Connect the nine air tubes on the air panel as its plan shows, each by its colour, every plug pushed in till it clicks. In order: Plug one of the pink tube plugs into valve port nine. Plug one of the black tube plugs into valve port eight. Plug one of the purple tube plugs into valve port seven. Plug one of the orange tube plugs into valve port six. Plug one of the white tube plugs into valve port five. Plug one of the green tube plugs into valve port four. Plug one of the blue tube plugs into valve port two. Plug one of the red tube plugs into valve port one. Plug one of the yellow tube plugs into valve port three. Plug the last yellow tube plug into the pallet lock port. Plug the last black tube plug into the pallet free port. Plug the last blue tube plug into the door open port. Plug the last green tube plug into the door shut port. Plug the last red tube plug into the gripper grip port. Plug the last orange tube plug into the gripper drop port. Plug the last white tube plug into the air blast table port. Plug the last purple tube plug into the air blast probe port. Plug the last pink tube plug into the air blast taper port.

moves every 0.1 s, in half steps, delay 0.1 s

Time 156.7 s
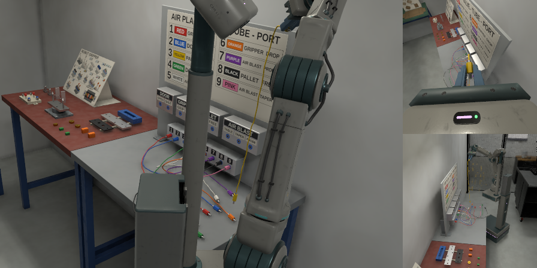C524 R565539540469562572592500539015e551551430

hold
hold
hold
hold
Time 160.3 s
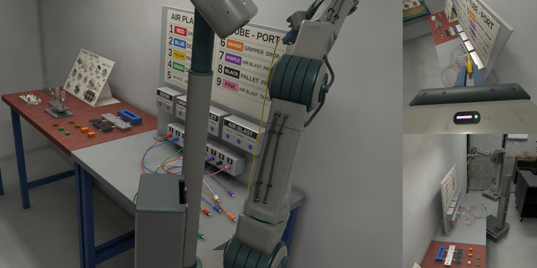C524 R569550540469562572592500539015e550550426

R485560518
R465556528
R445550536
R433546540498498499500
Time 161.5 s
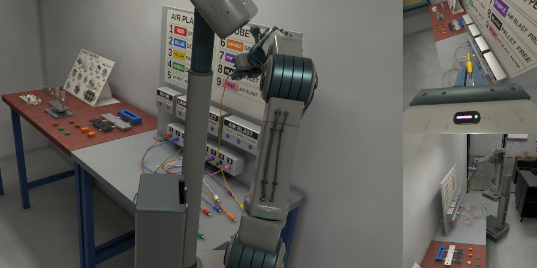C524 R534587563466564569590500544015e546551433

R430586537498494499500
R429586534499494497500
R433588534499494497500
R434590532498496499500
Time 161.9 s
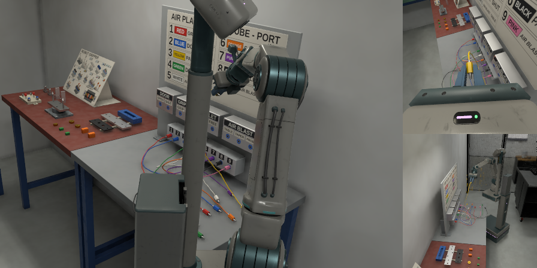C524 R519604571464565567588500548015e545554443

R437594529498496499500
R439596523498494499500
R449602514499494497500
R459608503498494499500
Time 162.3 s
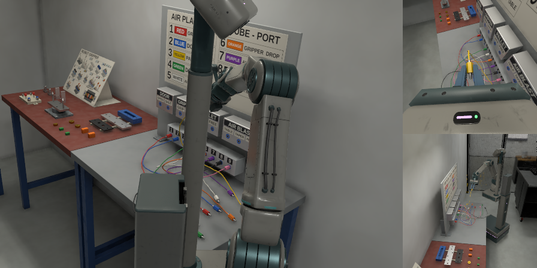C524 R507623577462567564586500551015e544559454

R474610489498494499500
R490612475498496499500
R505610461498496499500
R517606451498494499500
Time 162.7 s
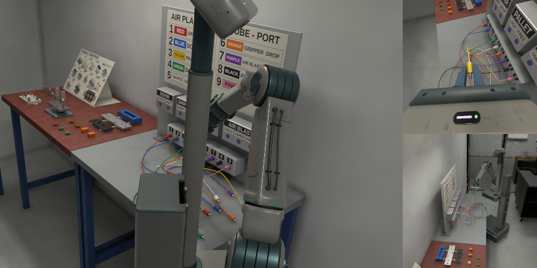C524 R502646574461568562584500554015e547564462

R531598441496494499500
R540590434497494497500
R547582427497494497500
R552578425498494499500
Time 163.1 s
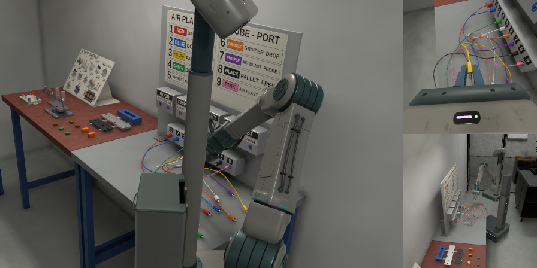C524 R508665562459569560582500557015e562569466

R554576425498494499500
R554574425498494499500
R552574425498494499500e600556486
R554574425497496501500
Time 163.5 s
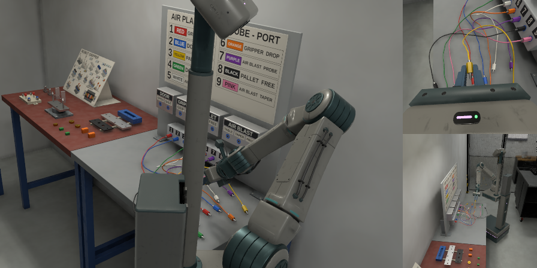C524 R519681547458570557580500560015e582577464

R553574427497496501500
R549574432
R543570445
R537566456498500499500
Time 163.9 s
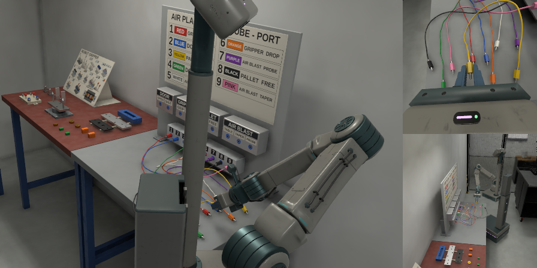C524 R529696533456571556579500561015e601590460

R526556467
R522548474
R515536482
R512526489
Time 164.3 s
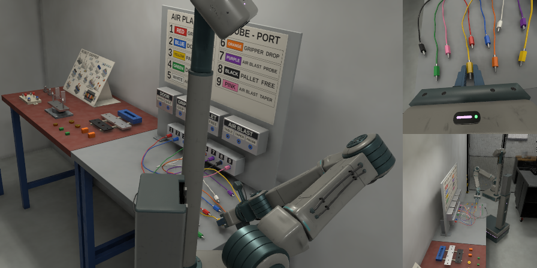C524 R535707526456571555579501562015e610601458

R506514496
hold
hold
hold
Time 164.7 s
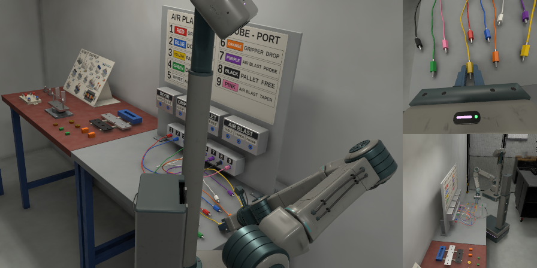C524 R536709526456571555579501561015e612605458

R500498500500500500517
hold
hold
hold
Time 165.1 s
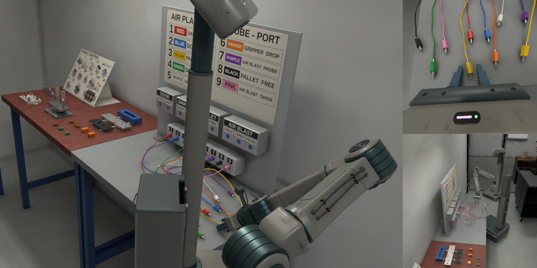C524 R536709526457571555579501561032e612605458

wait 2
R501486496500500500496
R505466493
R510440491500502500500
R514424490498506499500
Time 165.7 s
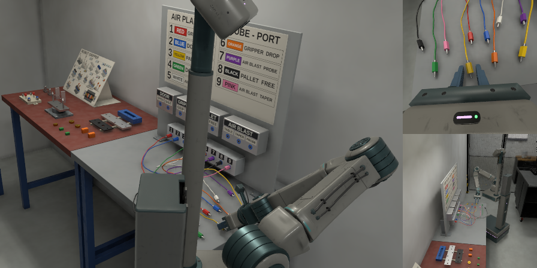C524 R536706525456571555579501561028e612601456

R517424493492516497500e455406459
R518434498489528496500e432400470
R517442500487534495500e412398478
R516446501486534493500e396398476
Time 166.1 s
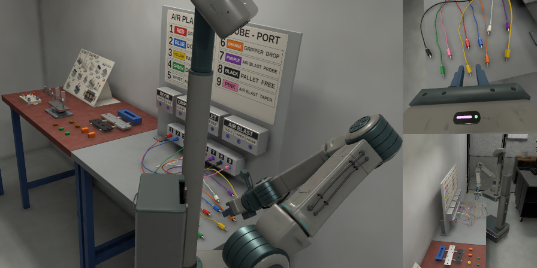C524 R539692524463574556585502553028e603583449

R518446502486534493500e382402474
R518448504485534495500
R518452504487532495500
R516458503489528494500
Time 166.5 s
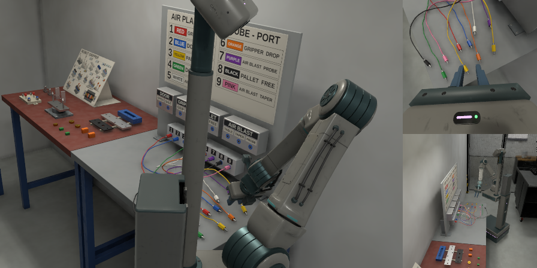C524 R543681524480581555595503531028e580564444

R513462505491524495500
R511468504492520497500
R507472505494516498500
R508478503494514498500
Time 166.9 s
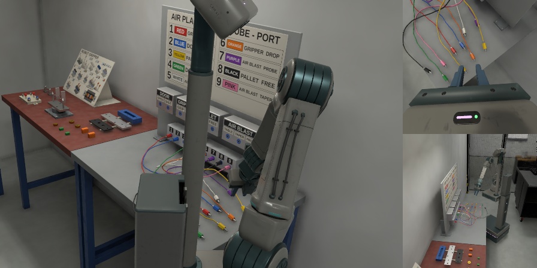C524 R545673525491585552599502514028e555554440

R508478503494514498500
R509474503494514498500
R511468504494516498500
R513466505494516498500
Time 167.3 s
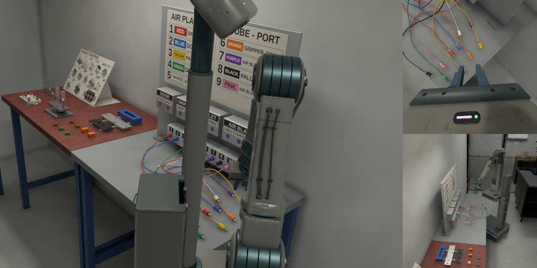C524 R546668525497587549600501504028e541552437

R511470506
R508482503498506499500
R504492501498502499500
hold
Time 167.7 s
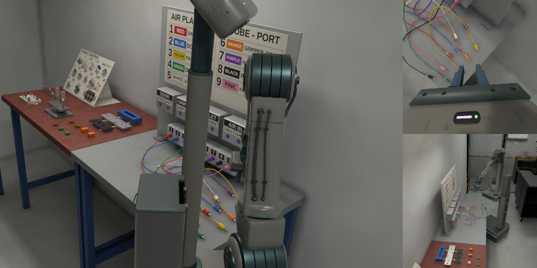C524 R548662526501588547600501497028e537551434

hold
hold
hold
B498500497
B493500489
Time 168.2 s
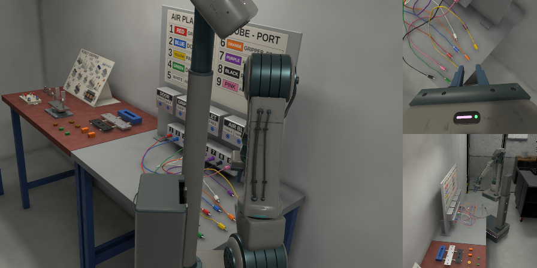C524 R549662526501589546600500497028e537551434

B487500478
R500500500 B479501466
B473501455
B466502445
